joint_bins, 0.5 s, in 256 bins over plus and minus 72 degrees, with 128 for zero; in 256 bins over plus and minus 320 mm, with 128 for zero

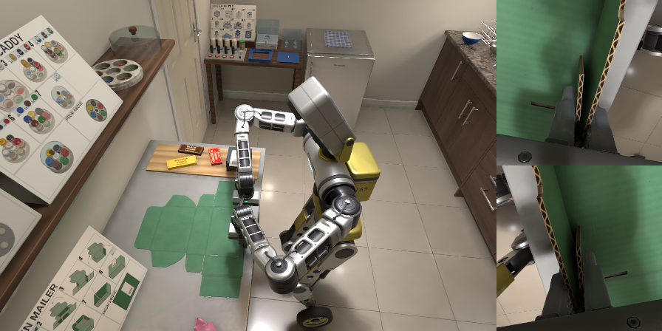R joints 97 17 -115 109 89 -67 10, 355 -29 36, 0 -1 -100, 99 -15 0, 10. L joints 85 41 -102 114 80 -78 -23, 379 136 36, 1 0 -100, -99 14 -1, 9. Torso joints 440. Base. Camera 416 799 1156, -6 -70 -71, -100 9 0

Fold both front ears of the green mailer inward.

131 129 130 136 128 126 127 99 129 132 130 141 127 125 145 93 128 128 128 128
